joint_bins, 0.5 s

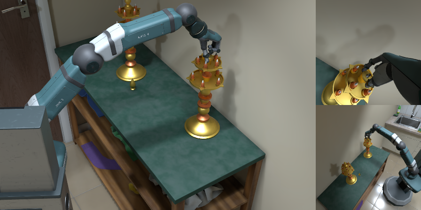R joints 68 39 43 61 0, 337 -646 365, 0 0 -100, 37 -93 0, 5, tips -1 33 125, 30 61 125, 7 44 70. Torso joints 485. Base. Camera -988 -404 1253, 76 -3 -65, -4 -100 0

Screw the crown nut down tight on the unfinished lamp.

128 127 129 128 128 0 133 129 125 124 129 127 128 128 129 128 128 128 128
